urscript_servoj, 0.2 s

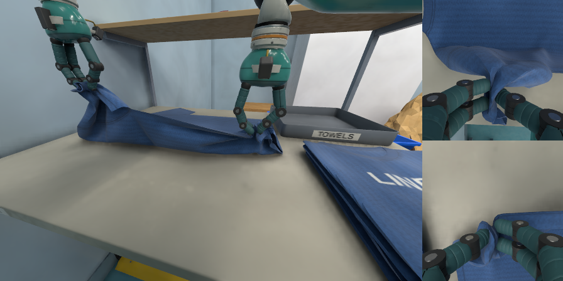R joints 96 32 -61 87 79 -98 -17, 502 -1 97, -1 1 -100, 1 100 1, 3, tips 0 -10 144, 12 10 145, -12 10 145. L joints 128 3 109 100 -100 -89 15, 476 407 181, 0 0 -100, 0 -100 0, 3, tips 0 10 143, 12 -10 145, -12 -10 145. Torso joints 423. Base. Head 14 26. Camera 191 23 207, 87 22 -43, 25 -97 0
servoj([1.6840, 0.5555, -1.0645, 1.5145, 1.3869, -1.7161, -0.2881]) # right
rq_move(250) # right
set_thumb([0.000, -0.010, 0.144]) # right
set_index([0.012, 0.010, 0.145]) # right
set_middle([-0.012, 0.010, 0.145]) # right
servoj([2.2284, 0.0467, 1.9005, 1.7476, -1.7512, -1.5532, 0.2605]) # left
rq_move(250) # left
set_thumb([0.000, 0.010, 0.143]) # left
set_index([0.012, -0.010, 0.145]) # left
set_middle([-0.012, -0.010, 0.145]) # left
set_torso([0.423])
set_base([0.000, 0.000, 0.0000])
set_head([0.2489, 0.4489])

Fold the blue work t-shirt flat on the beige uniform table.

servoj([1.6816, 0.5573, -1.0641, 1.5233, 1.3872, -1.7172, -0.2817]) # right
rq_move(255) # right
set_thumb([0.000, 0.000, 0.139]) # right
set_index([0.012, 0.003, 0.142]) # right
set_middle([-0.012, 0.002, 0.142]) # right
servoj([2.2283, 0.0459, 1.8997, 1.7573, -1.7515, -1.5527, 0.2516]) # left
rq_move(255) # left
set_thumb([0.000, 0.000, 0.139]) # left
set_index([0.012, -0.002, 0.142]) # left
set_middle([-0.012, -0.002, 0.142]) # left
set_base([0.001, 0.000, 0.0000])
set_head([0.2465, 0.4477])
